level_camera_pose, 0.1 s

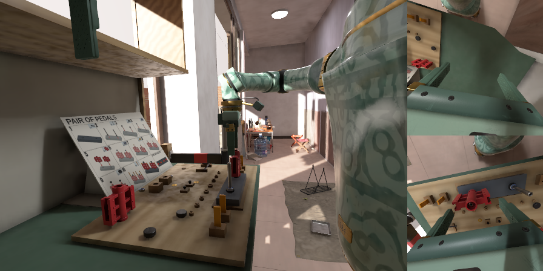R 90 139 701, -1 100 0, -23 0 -97, 104. L -126 -63 164, 0 100 0, -24 0 -97, 110. Base. Camera 1078, -1 13 99, 100 5 0
R522535425499600500477500403104 L469484291500600500476500403110 B500500500

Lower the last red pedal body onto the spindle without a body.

R514532420500600500477500403104 L468484291
